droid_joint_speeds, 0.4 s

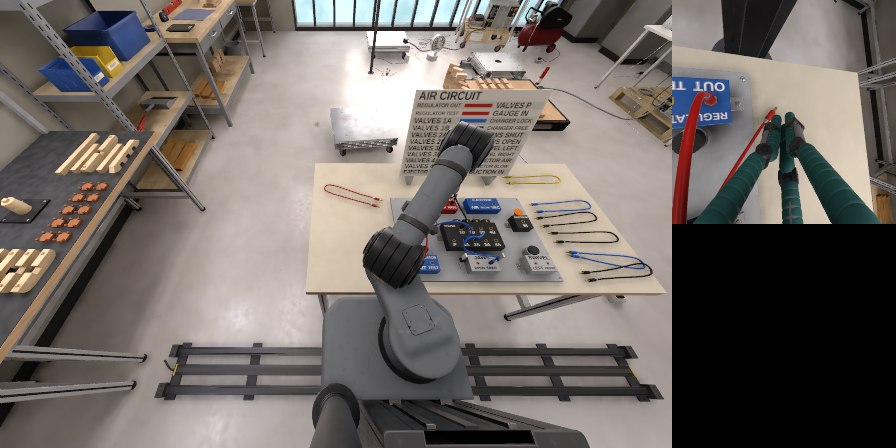R joints -17 55 59 100 -12 68 -104, 390 -60 69, -41 43 -80, -55 59 60, 8. Torso joints 847. Base. Head 0 57. Camera 10 168 836, 54 0 -84, 0 -100 0

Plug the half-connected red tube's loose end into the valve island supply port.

[-0.06, -0.08, 0.04, -0.06, 0.09, 0.02, 0.06, 0.81, 0.000, 0.000, 0.000, 0.000, 0.00, 0.00]
